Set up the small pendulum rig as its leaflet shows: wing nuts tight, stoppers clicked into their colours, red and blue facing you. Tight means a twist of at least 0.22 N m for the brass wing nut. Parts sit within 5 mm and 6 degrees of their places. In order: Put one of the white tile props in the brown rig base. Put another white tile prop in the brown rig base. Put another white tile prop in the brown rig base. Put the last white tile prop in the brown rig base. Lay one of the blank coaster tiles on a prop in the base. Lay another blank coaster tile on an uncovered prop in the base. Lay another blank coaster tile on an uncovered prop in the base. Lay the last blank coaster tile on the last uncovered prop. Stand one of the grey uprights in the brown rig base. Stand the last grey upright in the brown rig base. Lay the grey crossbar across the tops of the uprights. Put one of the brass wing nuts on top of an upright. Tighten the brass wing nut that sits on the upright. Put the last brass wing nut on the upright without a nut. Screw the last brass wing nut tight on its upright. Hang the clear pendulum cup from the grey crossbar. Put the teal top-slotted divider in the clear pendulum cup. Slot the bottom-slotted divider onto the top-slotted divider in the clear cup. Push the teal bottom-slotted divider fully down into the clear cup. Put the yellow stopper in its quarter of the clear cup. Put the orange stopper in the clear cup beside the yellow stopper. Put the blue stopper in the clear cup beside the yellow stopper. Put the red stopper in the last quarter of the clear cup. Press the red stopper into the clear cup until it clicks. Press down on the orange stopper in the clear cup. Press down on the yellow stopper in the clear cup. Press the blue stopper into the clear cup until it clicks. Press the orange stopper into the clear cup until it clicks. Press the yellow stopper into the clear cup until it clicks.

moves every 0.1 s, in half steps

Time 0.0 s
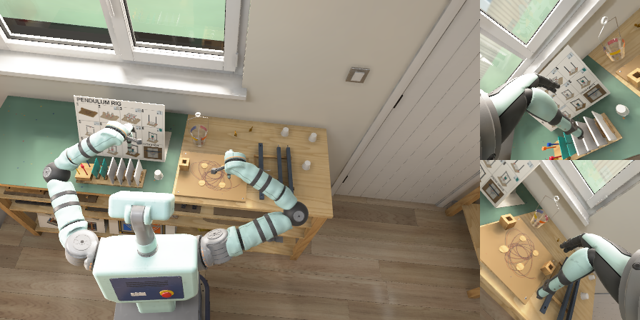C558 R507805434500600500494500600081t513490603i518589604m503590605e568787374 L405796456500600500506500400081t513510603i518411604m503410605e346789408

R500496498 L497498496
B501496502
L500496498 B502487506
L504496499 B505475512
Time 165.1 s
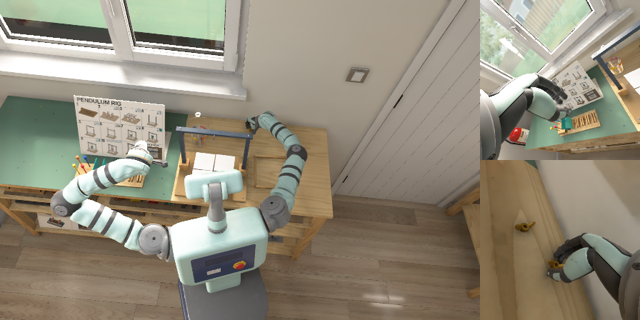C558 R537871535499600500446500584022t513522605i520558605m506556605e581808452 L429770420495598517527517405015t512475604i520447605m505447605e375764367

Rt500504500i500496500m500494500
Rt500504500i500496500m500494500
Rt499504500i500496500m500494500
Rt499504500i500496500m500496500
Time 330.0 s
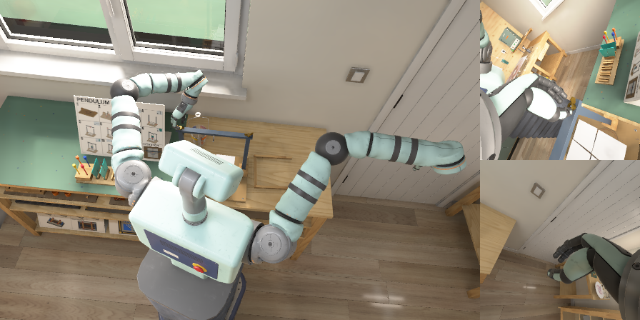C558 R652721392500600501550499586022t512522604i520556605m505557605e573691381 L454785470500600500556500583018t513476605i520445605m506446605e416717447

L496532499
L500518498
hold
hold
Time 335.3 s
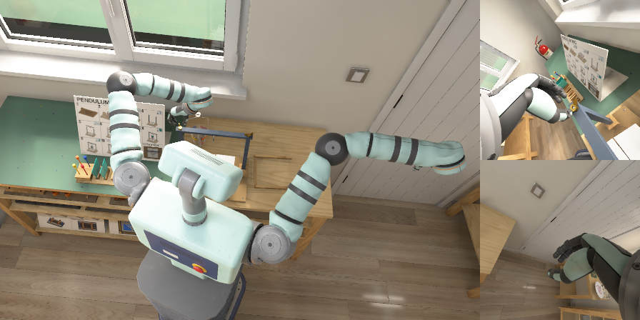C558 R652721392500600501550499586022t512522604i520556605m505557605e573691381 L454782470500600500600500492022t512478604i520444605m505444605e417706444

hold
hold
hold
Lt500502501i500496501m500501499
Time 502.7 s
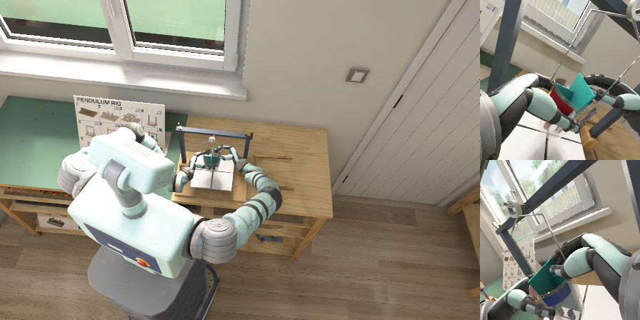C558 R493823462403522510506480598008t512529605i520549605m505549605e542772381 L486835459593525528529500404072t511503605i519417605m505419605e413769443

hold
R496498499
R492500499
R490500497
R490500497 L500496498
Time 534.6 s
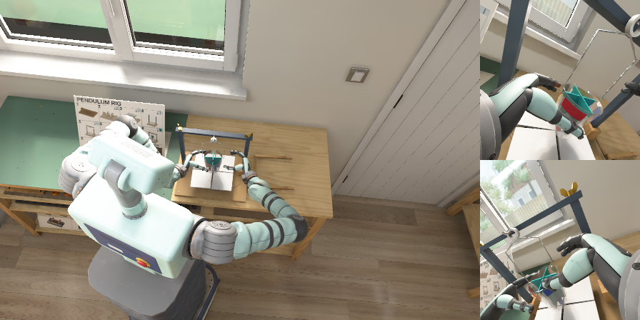C558 R507816449411525538537490592060t513503605i520576605m505575605e562770354 L480833457593531518519500402081t513511603i520411604m505410605e406764447

L476480475497476510500
L476482473497474510500e488512498
L476482475497474508500
L478482477497478508500
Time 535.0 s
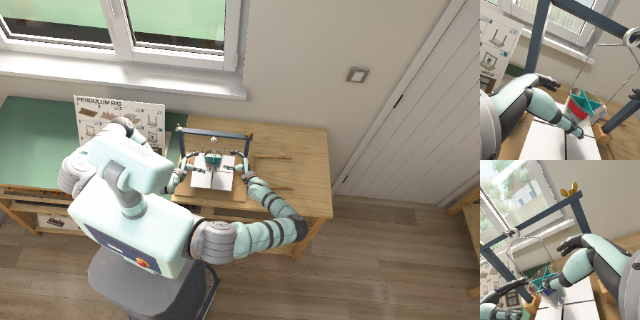C558 R507816449411525539537490592060t513503605i520576605m505575605e562770354 L474830452585539534537500407081t513511603i520411604m505410605e402767447

L486488486499486506500
hold
hold
hold
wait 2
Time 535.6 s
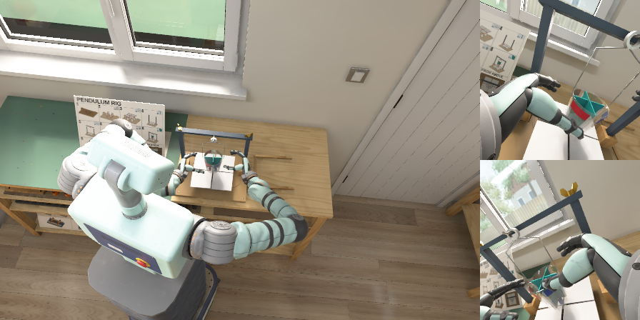C558 R507816449411525539537490592060t513503605i520576605m505575605e562770354 L473829451583541537541500409081t513511603i520411604m505410605e401769446

Li499500500m500501501
Li498500500m500513500
Li495500500m499539488
Li494500500m500548467
Lm501534461
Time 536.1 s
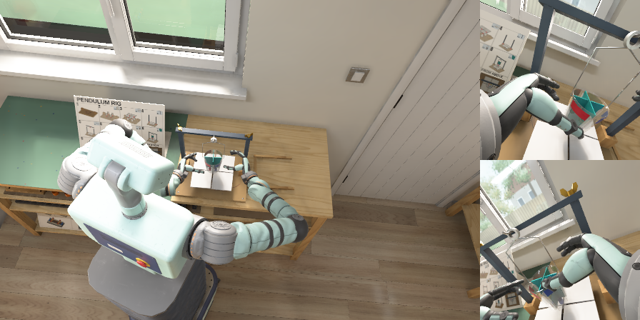C558 R507816449411525539537490592060t513503605i520576605m505575605e562770354 L473829451583541537541500409068t513510603i516410604m504450592e401769446

Li497501500m501514471
hold
hold
hold
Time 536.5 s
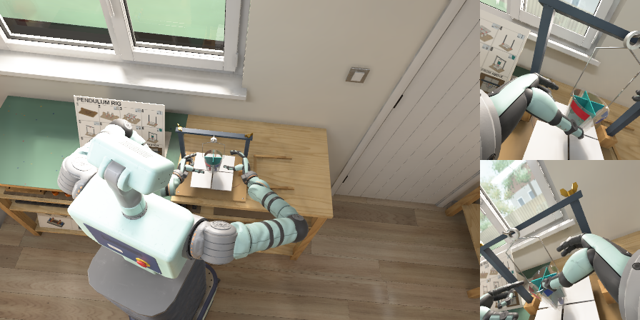C558 R507816449411525539537490592060t513503605i520576605m505575605e562770354 L473829451583541537541500409060t513510603i513411604m505463563e401769446

L490454499506502485500t499495501i500510501
L480412503512504472500t499489501i500516501
L474400504515504467500t500487501i500515501
L470402504517504465500t500488500i500513500
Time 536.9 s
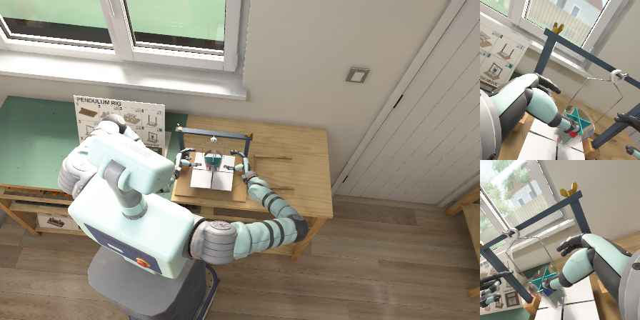C558 R508816449411525539537490592060t513503605i520576605m505575605e562770354 L470814452589525538539500408043t513500605i513426605m505464563e394764449

L468404505517506463500t500489500i500513500
L467406507517506463500t500488500i500512500
L463410507517504463500t500489500i500505500
L459414508515504463500t500490500i500505500e456470504
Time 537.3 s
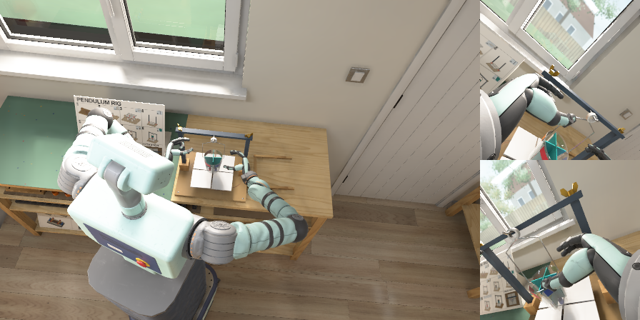C558 R507816449411525539537490592060t513503605i520576605m505575605e562770354 L463793453593496536536501407023t513487605i513439605m505464563e383758451

L455418509515504463500t500500499i500504500e456466504
L453422511515504463500t501487497i502518495m500500498
L453428511515504463500t500497500i500501500m501500500
L451430509515504463500t500497501
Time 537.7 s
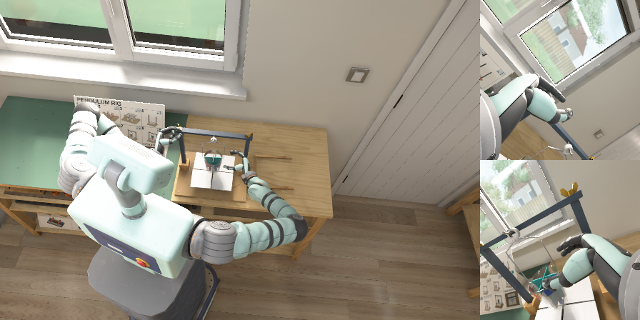C558 R507816449411525539537490592060t513503605i520576605m505575605e562770354 L453776456590469531533502406008t513477603i514450603m505464562e373752451

L449434510515504463500t500493499i500504499m500500499
L449440511515504463500t500501500i500497500m499500500
L447446510515504463500
L447450510513502464500m500500501
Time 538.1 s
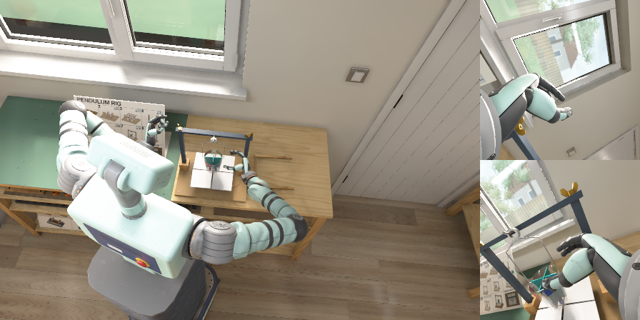C558 R507816449411525538537490592060t513503605i520576605m505575605e562770354 L442762458579443523531503405010t513477604i513445604m505464562e362749448

L447456512513502464500
L447460512513502464500
L447464510513504464500e469506484
L447468510513504464500e476508485
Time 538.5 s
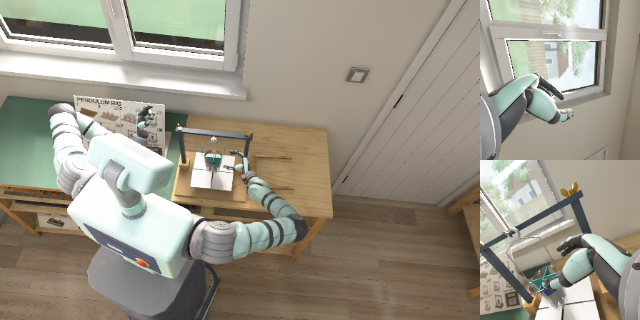C558 R507816449411525539537490592060t513503605i520576605m505575605e562770354 L430753461561422515529504404013t513479604i513443605m505464562e354749444

L449474510513502464500
L449480510511502464500
L449486510511502464500
L451488509511502464500
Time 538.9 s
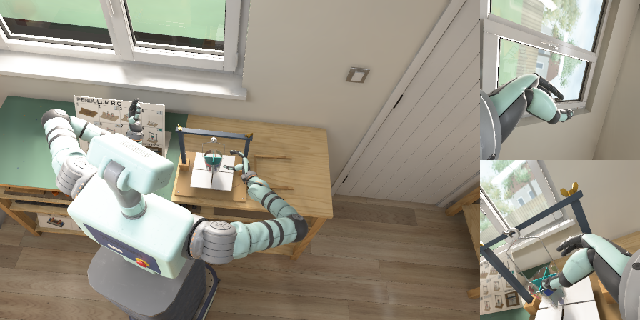C558 R507816449411525539537490592060t513503605i520576605m505575605e562770354 L418748463538408506528505404014t513479604i513443605m505464562e349754440

L453492509511502464500
L453496507511502464500
L453500507511502464500
L454504507511500464500e493558469
